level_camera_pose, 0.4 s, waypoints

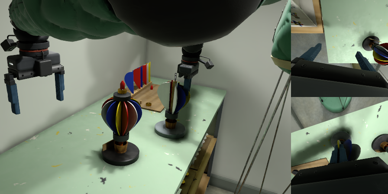R 190 348 1000, 0 100 0, -46 0 -89, 3. L -253 256 601, 1 100 0, 61 0 80, 110. Base. Camera 547, 2 35 93, 100 -6 0
R548587500500600500454500411003 L437564400501600500561500580110 B500500500

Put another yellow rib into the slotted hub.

R547587500500600500454500411018
